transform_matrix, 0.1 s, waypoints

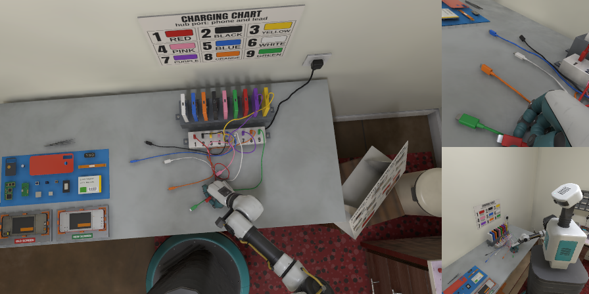R 312 -313 816, 2 42 -91, 100 1 3, 2, tips 18 34 106, 18 59 108, 7 43 68, -10 41 61, -22 40 55. Base. Camera 262 -350 2091, 14 -9 -99, -56 -83 -1
matrix: -0.021 1.000 0.021 0.312 0.907 0.010 0.422 -0.313 0.421 0.028 -0.907 0.816; gripper: 0.002; thumb: 0.018 0.034 0.106; index: 0.018 0.059 0.108; middle: 0.007 0.043 0.068; ring: -0.010 0.041 0.061; little: -0.022 0.040 0.055
base: 0.000 0.000 0.000

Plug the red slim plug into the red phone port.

matrix: 0.058 0.997 0.057 0.315 0.904 -0.077 0.420 -0.314 0.423 0.027 -0.906 0.821; gripper: 0.000; thumb: 0.018 0.035 0.105; index: 0.018 0.056 0.107; ring: -0.010 0.040 0.061; little: -0.021 0.040 0.055
base: 0.000 0.000 -0.001
